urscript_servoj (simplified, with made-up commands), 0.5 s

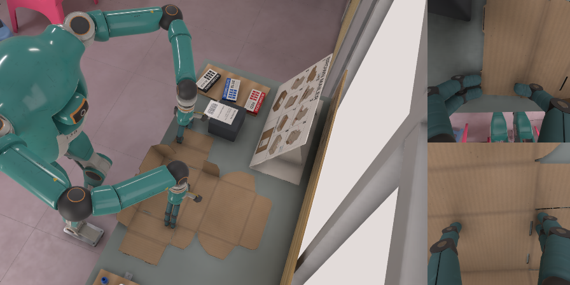R joints 99 41 -85 75 91 -76 146, 565 -98 16, 1 -1 -100, -1 -100 1, 126, tips 0 -75 146, 12 74 146, -12 74 147. L joints 82 65 -73 107 -94 73 -25, 463 186 4, 0 -13 -99, 9 -99 13, 49, tips 0 32 129, 12 -34 130, -12 -33 131. Torso joints 444. Base. Camera 813 -632 1358, -14 52 -84, 93 36 6
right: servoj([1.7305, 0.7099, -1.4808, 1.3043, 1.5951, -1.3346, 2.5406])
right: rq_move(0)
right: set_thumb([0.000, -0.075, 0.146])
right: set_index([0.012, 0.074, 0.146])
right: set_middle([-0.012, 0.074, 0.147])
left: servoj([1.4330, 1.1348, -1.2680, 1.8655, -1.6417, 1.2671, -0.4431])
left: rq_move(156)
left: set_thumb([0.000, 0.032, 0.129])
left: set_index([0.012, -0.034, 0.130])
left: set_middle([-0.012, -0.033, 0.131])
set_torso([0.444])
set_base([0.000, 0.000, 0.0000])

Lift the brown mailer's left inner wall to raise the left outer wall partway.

right: servoj([1.7096, 0.7044, -1.4892, 1.2955, 1.5865, -1.3115, 2.5331])
right: rq_move(18)
right: set_thumb([0.000, -0.069, 0.148])
right: set_index([0.012, 0.071, 0.148])
right: set_middle([-0.012, 0.058, 0.152])
left: servoj([1.4348, 1.1268, -1.2616, 1.8539, -1.6336, 1.2658, -0.3901])
left: rq_move(188)
left: set_thumb([0.000, 0.032, 0.130])
left: set_index([0.012, -0.028, 0.132])
left: set_middle([-0.012, -0.029, 0.131])
set_torso([0.442])
set_base([0.000, 0.000, -0.0002])
